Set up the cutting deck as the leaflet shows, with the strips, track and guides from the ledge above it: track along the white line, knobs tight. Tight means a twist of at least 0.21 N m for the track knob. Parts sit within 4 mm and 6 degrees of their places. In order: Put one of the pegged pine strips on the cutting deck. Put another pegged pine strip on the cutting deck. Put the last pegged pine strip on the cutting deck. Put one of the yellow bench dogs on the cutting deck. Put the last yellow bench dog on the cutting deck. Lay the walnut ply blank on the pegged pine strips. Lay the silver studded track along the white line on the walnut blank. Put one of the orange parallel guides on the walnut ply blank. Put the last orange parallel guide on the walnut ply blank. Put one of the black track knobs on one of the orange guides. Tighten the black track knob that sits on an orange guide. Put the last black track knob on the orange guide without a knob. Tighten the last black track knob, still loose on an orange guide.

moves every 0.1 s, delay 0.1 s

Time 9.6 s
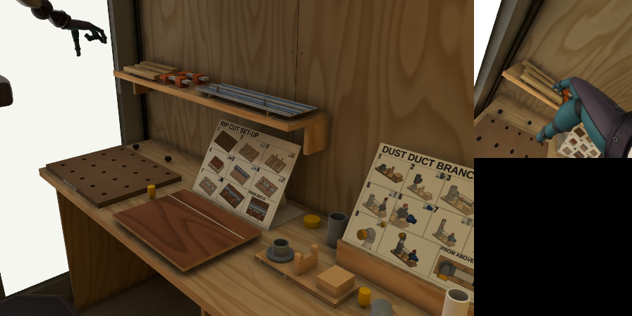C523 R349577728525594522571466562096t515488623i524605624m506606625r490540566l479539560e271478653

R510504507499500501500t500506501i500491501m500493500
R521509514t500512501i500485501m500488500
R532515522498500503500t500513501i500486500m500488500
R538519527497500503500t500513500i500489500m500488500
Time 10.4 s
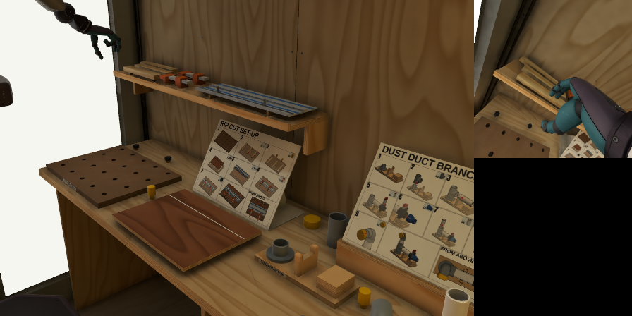C523 R365585741521596518572473563054t515512624i524579625m506583625r490540566l479539560e285483668

R544521532498500504500t500503500m501496500
R544521532497500503500t500501500m500499500
R545521532497500503500t500508499i499496499m500495499r500500498l500501498
R544521532497500503500t500501500i500499500m500499500r499500500l500500499
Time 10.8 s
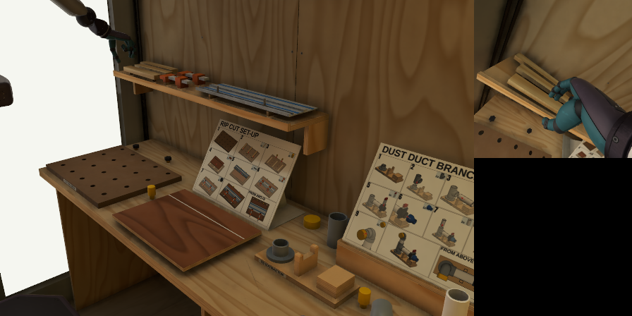C523 R379592751517598514574478564046t515516624i524577625m506578625r490540566l479539560e300490677

R538518527498500503500i500501500r500500501
R525511517r500500501l501500501
Rt500499500
hold
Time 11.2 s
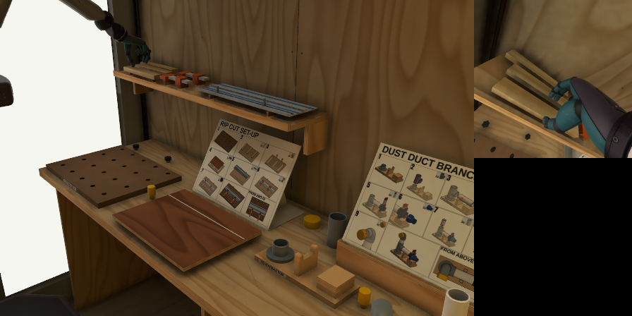C523 R391598759514598511574482564045t515517624i524577625m506577625r490540566l479539559e312499684

R500499499
hold
hold
hold
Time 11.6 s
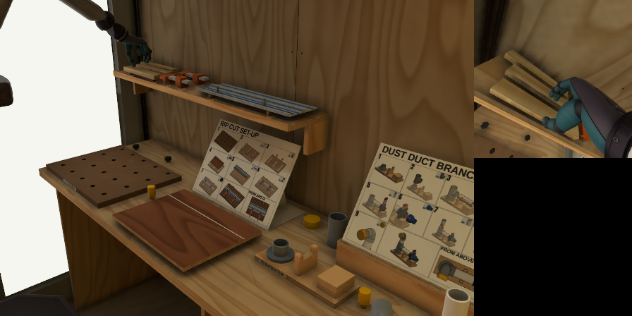C523 R391598760514598512574482564045t515517624i524577625m506577625r490540566l479539560e312500685

R501508499
R502517499501501500500
R503522499
R503521499
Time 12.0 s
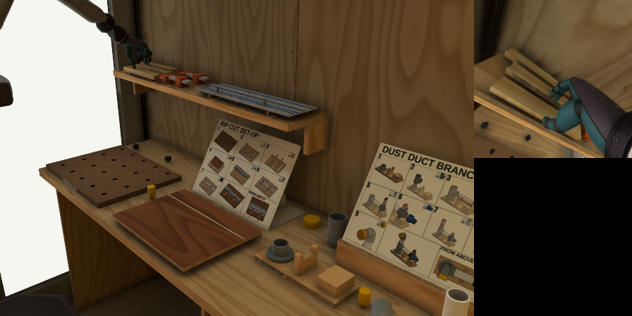C523 R391601760514598512575482564045t515517624i524577625m506577625r490540566l479539560e313501685

R501519498
R500516498
R500511498
R500506498
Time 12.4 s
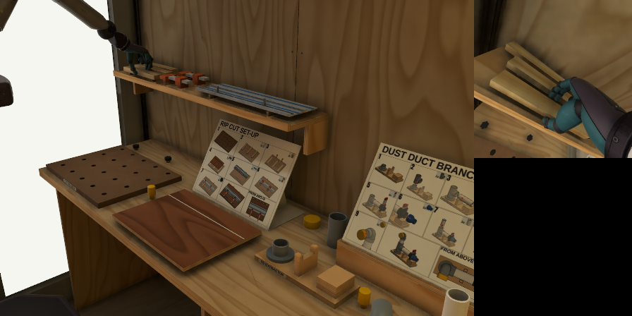C523 R392607760514598512575481564045t515517624i524577625m506577625r490540566l479539560e315505688

hold
Rt500505500i500495500m500495500
hold
Rt500505500i500495500m500495500
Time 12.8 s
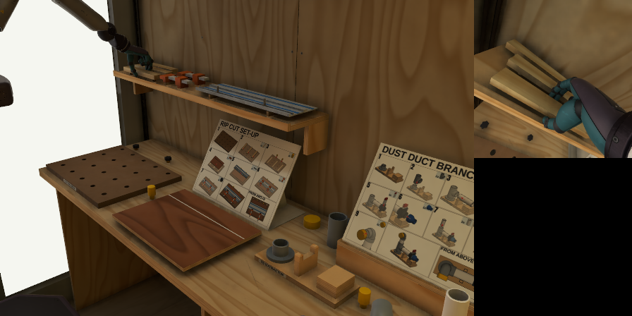C523 R392608760514598512575481564040t515519624i524575625m506574625r490540566l479539560e316505688

Rt500504500i500495500m500495500
Rt500502500i500499500m500498500
Rt501510498i499496499m500495498r500500498l500500498
Rt501518496i499493498m500493497r500500497
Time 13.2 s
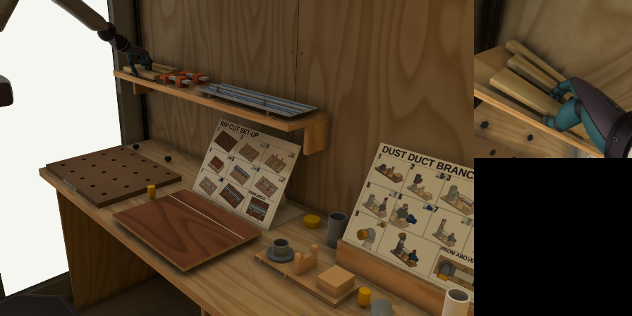C523 R392608760514598512575481564035t515521624i524572625m506571626r490540566l479539559e316505688

Rt501520495i499491498m500491497l501500497
Rt501520495i499490498m499490497r500500497
Rr500500497l501500497
Rr500500497
R500498498t502520495r500500497l500500498
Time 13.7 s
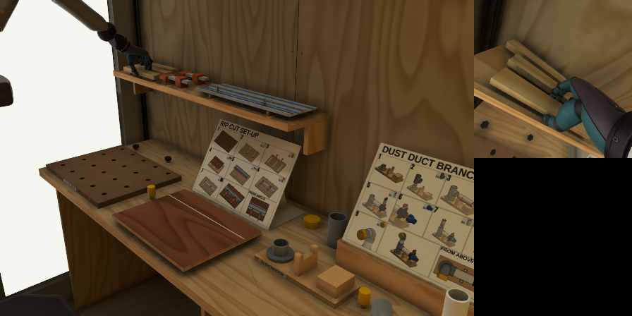C523 R392608760514598512575481564033t515522624i523571625m506571625r490540562l479539556e316505688

R500492498r500500497l500500498
R499485497
R495474494r500501498l500501498
R490468490
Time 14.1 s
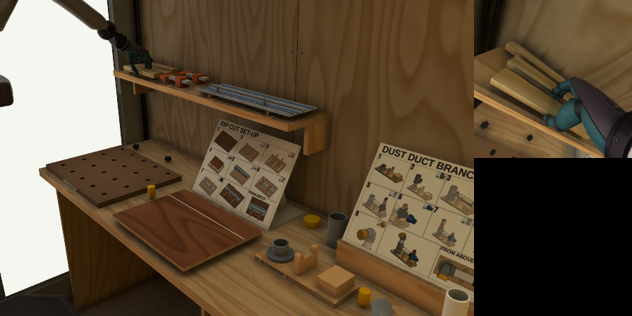C523 R392606760514598512575481564033t515522624i523571625m506571625r490540559l479539553e315504688

R491472491
R493483493m500491497r499501499l500501499
hold
hold
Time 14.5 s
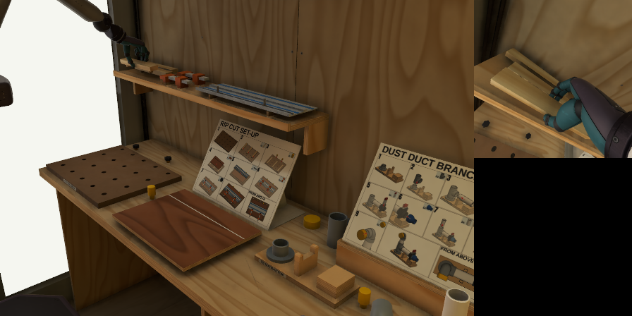C523 R389598758514598512575481564033t515523624i523570625m506570625r490541557l479541552e311499684

Rr500501499l500501499
R500498498
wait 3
R500498498
hold
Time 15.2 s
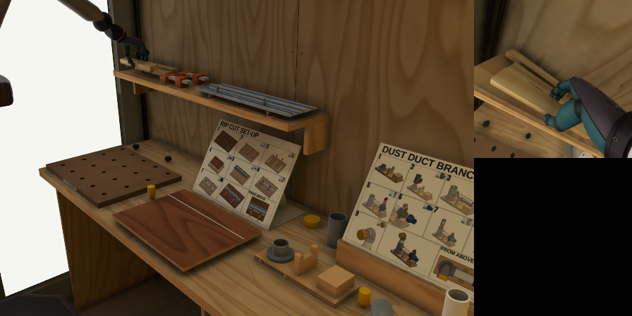C523 R389598758514598512575481564033t515523624i523570625m506570625r490542556l478542551e311499684

R500498498
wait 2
R488498490499492500500
R475498482499484500500
R464496475498477500500
R459495472499475500500
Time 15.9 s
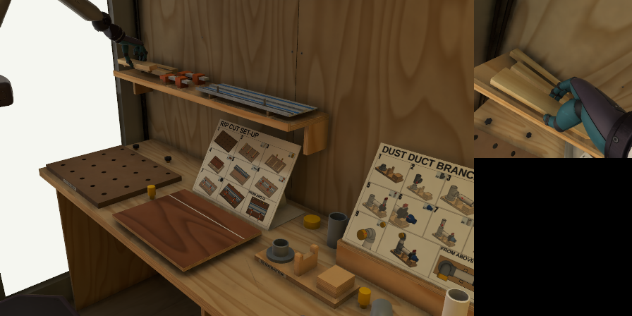C523 R387598756513598512571482568033t515523624i523570625m506570625r490542556l478542551e314497679

R457495474498473500500
R456499475498473500500
R456505476498473500500
R455513476499473500500
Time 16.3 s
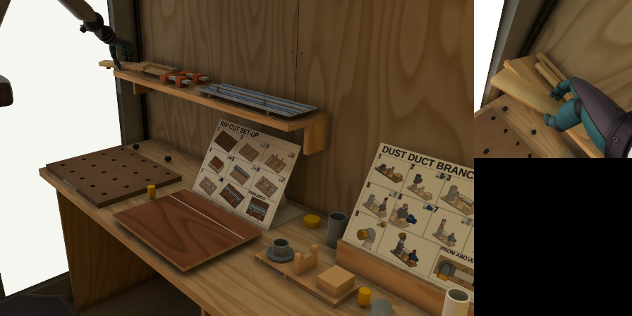C523 R373598748510599513550484585033t515523624i523570625m506570625r490542556l478542551e323492660

R454524478499473501500
R453535480499473501500
R454545483498474501500
R455553485498475501500
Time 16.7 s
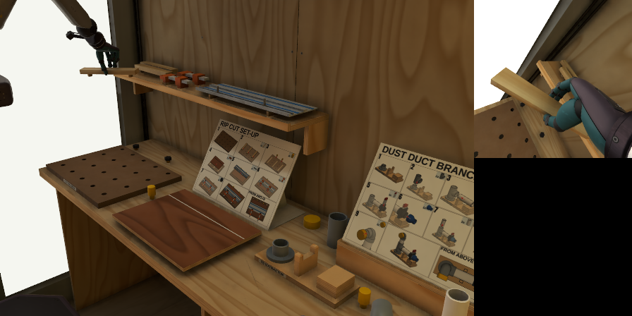C523 R357606741505599513520486597033t515523624i523570625m506570625r490542556l478542551e339500643

R456557486498477501500
R457560487499477501500t500520495r500501500
R459562489499478501500
R462564491499477500500
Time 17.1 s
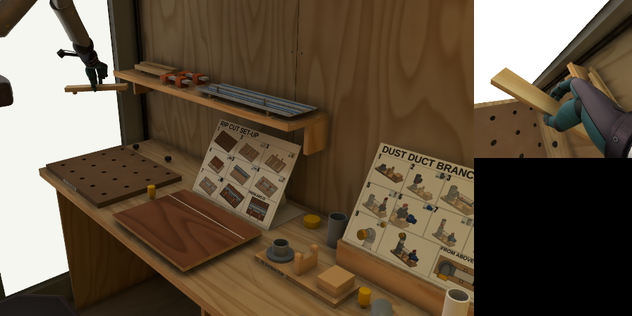C523 R345622737502599511498489599033t515523624i523570625m506570625r490542556l478542551e348510642

R466567494498477500500
R470568496498477500500
R475570499498478500500
R478571500498478500500
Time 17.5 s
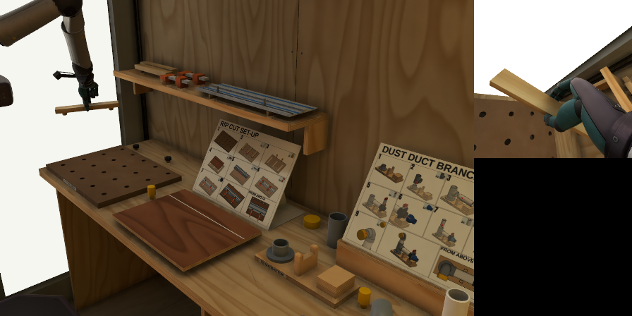C523 R333646736499600509470491595033t514523624i523570625m506571625r490543556l478542551e362537645

R482572503498478500500e516598499
R484573504498478500500e508599499
R486574505498479500500e499600501
R487572504499480500500t503520495e491590505
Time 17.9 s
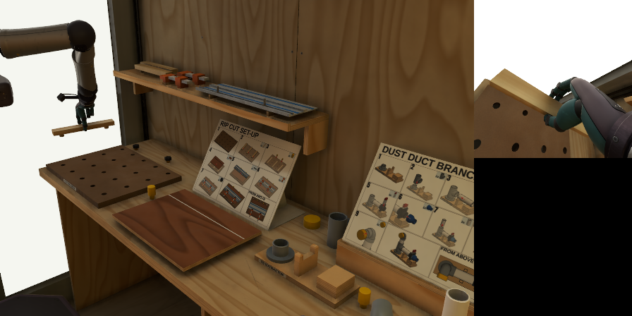C523 R328668737496600506448493585033t514523624i523570625m506571625r490543556l478542551e366567646

R489566503499485500500e487576505
R493556501499490500500e485561506
R496538500500495500500e489538504
hold
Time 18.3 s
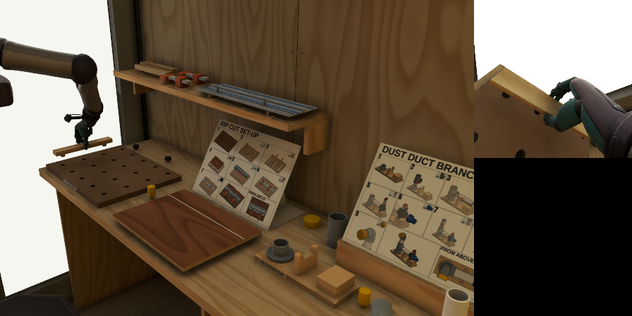C523 R325687738495600504435494576033t515523624i523570625m506570625r490543556l478542551e363585647

hold
hold
hold
hold
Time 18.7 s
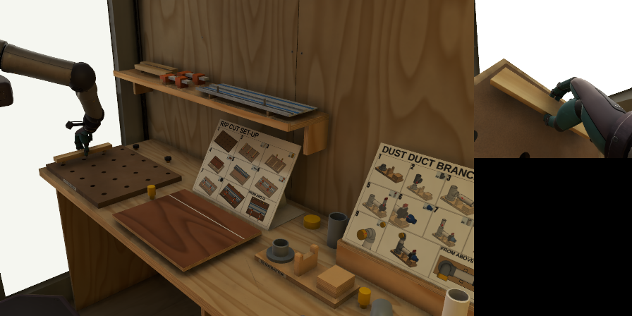C523 R324693738495600504434493575033t515523624i523570625m506570625r490543556l478542551e361590648

hold
hold
R500499500
hold
R499499501
R499499500
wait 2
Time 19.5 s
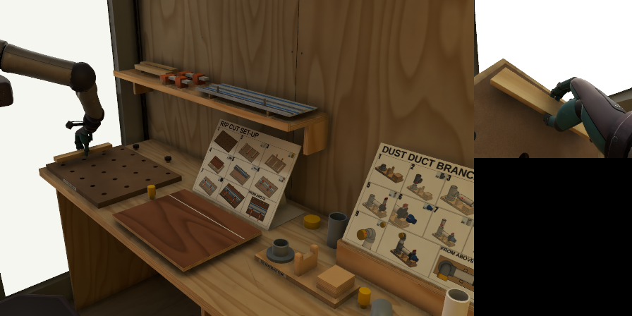C523 R324693738495600504434493575033t515523624i523570625m506570625r490543556l478542551e361590648

R498503499499500500500
R497506498498500500500
R496509498
R497508498
R498508499
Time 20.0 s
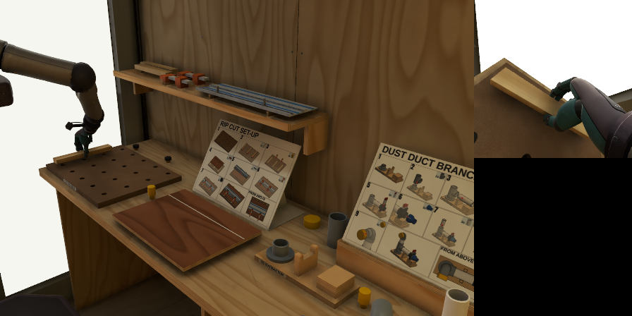C523 R324695738495600503434495575033t515523624i523570625m506570625r490543556l478542551e361591649

R500507499
R500507499
R500506499
R500504499
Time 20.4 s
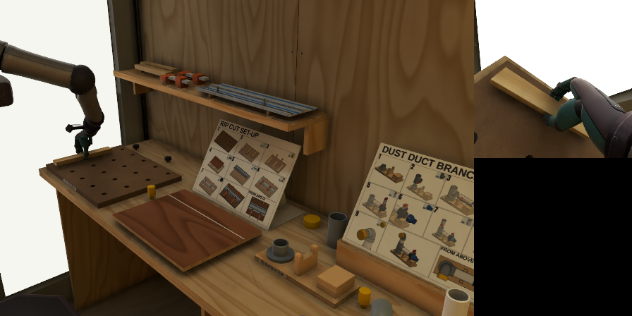C523 R323697738495600502434495575033t515523624i523570625m506570625r490543556l478542551e360593649

hold
hold
R499500499
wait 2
Rt501520495m500492498
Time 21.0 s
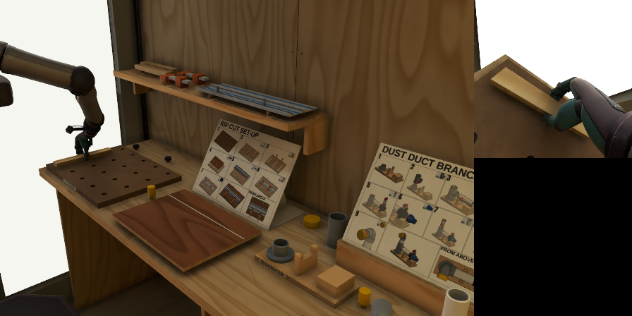C523 R323698738495600503434495575033t515523624i523570625m506570625r490543556l478542551e359594650

Rt500515497i500493499m500494499
Rt500505499i500498499m500498499
Rt500499500i500501500m500501500
Rt500497500i500503500m500503500
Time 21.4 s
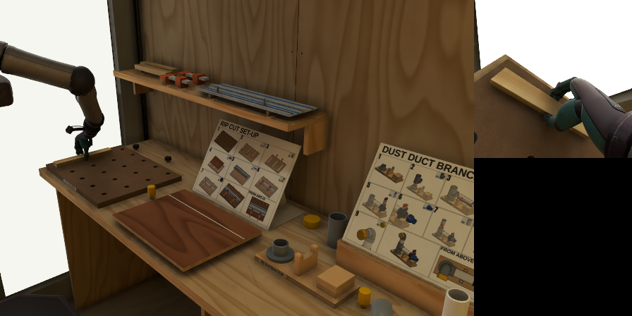C523 R323698738495600503434495575034t515522624i524571625m506571625r490543556l478542551e359594650

Rt500495500i500505500m500505500
Rt500490500i500510500m500510500r500500503l500498504
Rt500492500i500508500m500508500r500499504l500499503
Rt500495500r500498507l501498506
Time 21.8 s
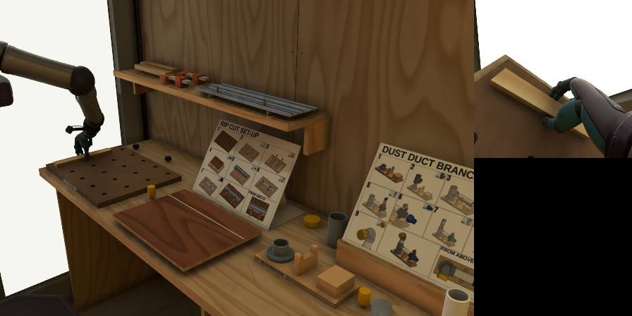C523 R323698738495600503434495575049t515515624i524579625m506579625r490542558l478541552e359594650

Rt500499500i500501500m500501500l500499502
Rr500501503l500500502
Rr500500502l500500502
Rr500500502
Rr500499502
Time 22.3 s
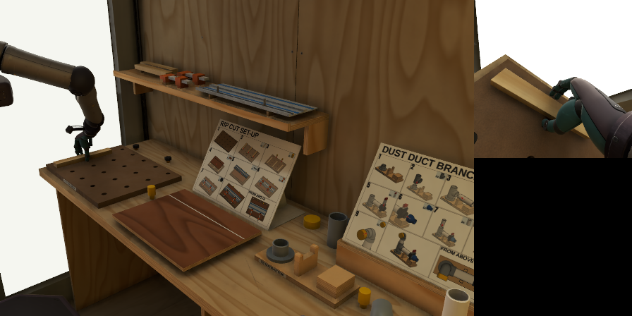C523 R323698738495600503434495575055t515512624i524581625m506582625r490541564l478540557e359594650

Rl500500502
hold
Rl501500501
hold
R500498499
R500489499
R500478499
R500469499
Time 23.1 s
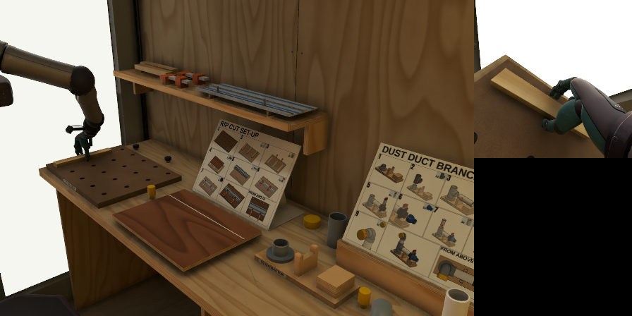C523 R323698738495600503434495575055t515512624i524581625m506582625r490541566l479540559e360593650

R499467499
R499475499
R499485499
hold
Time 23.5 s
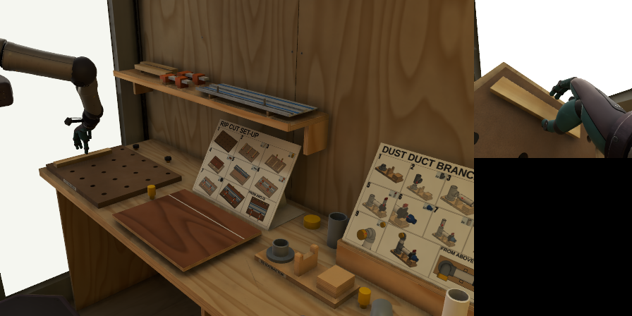C523 R324688738495600503434495575055t515512624i524581625m506582625r490541566l479540559e362585649

hold
hold
hold
Ri500501500m500499500
Rt500495501i498507501m499488495
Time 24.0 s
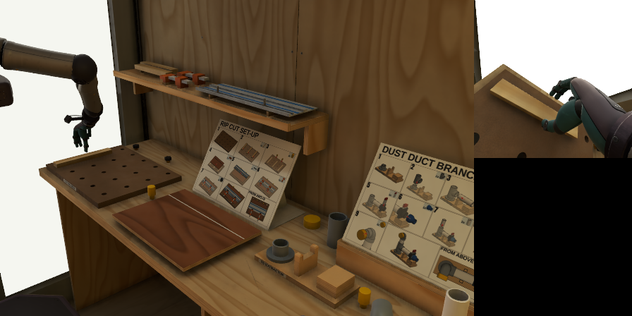C523 R324687738495600503434495575054t515512624i524582625m506581625r490541566l479540559e363584649

Rt500486501i495516501m499471479
Rt501480499i494517500m500466461
Rt501482497i494516497m501477458
Rt500489498m501490472
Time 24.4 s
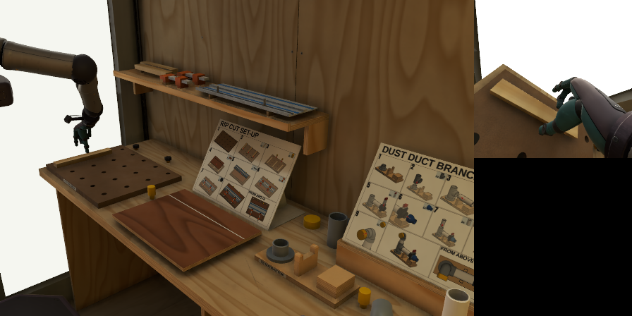C523 R323687738495600503434495575062t515496625i518599626m505548595r490541566l479540559e363584649

Ri498505498
Rt500498500m500499495
hold
hold
hold
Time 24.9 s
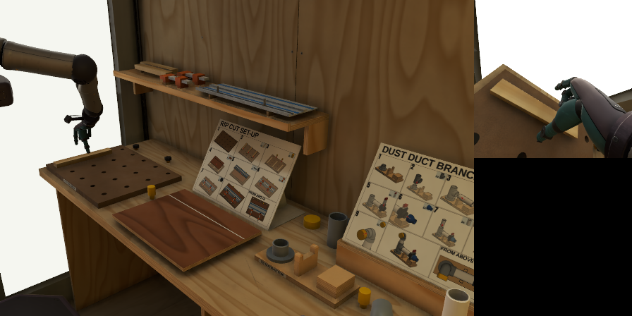C523 R323687738495600503434495575072t515488623i516606623m506543574r490541566l479540559e363584649

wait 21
R507478502501506500500t500510501i500484502
R515457504502512499500t500512501i500481502
R521439506503517499500t500514501
R523433505504519499500i499488500
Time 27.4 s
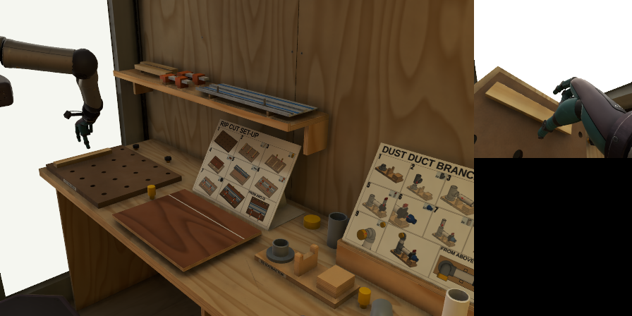C523 R327677739496600504441494581052t515498624i516588625m506543574r490541566l479540559e365574648

R523431505504519500500i499489500
R524431505504520500500i500495500
R524430506504520500500t499502498i500496500
R524431505504520500500t500508499
